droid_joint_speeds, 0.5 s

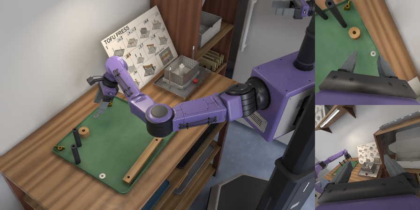R joints 146 112 63 142 115 44 -24, 404 -208 378, 60 80 -7, 78 -60 -18, 94. L joints 64 83 116 86 26 106 51, 483 635 93, 7 45 -89, 99 -16 0, 60. Torso joints 700. Base. Camera -496 879 1055, 63 -34 -70, -47 -88 0

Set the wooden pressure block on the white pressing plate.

[0.00, 0.00, 0.00, 0.00, 0.00, 0.00, 0.00, 0.00, -0.01, 0.03, -0.10, -0.46, 0.16, -0.23, 0.03, 0.36, 0.000, 0.000, 0.000, 0.000]
